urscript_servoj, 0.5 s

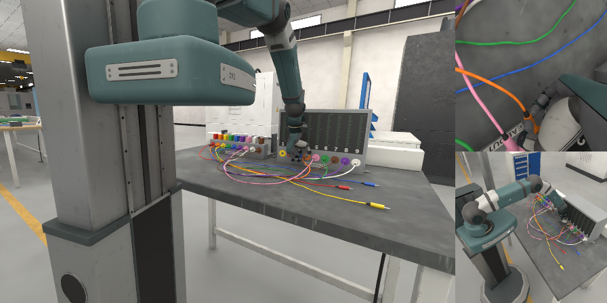R joints -75 73 68 19 -108, 267 634 45, 67 29 -68, -74 17 -65, 1, tips 18 35 107, 18 57 108, 7 45 62. Torso joints 820. Base. Camera 261 -334 260, -34 92 -20, 94 35 0
servoj([-1.3100, 1.2712, 1.1860, 0.3312, -1.8907])
rq_move(252)
set_thumb([0.018, 0.035, 0.107])
set_index([0.018, 0.057, 0.108])
set_middle([0.007, 0.045, 0.062])
set_torso([0.820])
set_base([0.000, 0.000, 0.0000])

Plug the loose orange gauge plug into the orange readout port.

servoj([-1.3086, 1.2891, 1.1415, 0.3560, -1.8913])
rq_move(255)
set_thumb([0.020, 0.061, 0.088])
set_index([0.024, 0.034, 0.090])
set_middle([0.006, 0.045, 0.063])
